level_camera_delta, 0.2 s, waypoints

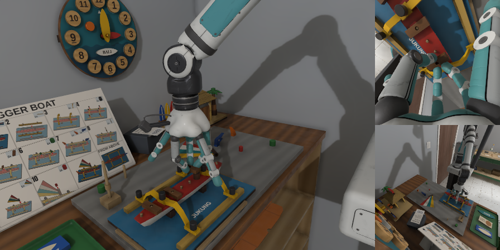R -13 307 550, 0 100 0, 62 0 78, 15, tips 0 -15 146, 102 -33 139, 9 12 146, -9 13 146, -101 -32 140. Base. Camera 432, -2 35 94, 100 6 0

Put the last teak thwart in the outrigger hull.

R496511495500506500485t500505497i501500499m499495498r501495498l500500500 B500500500
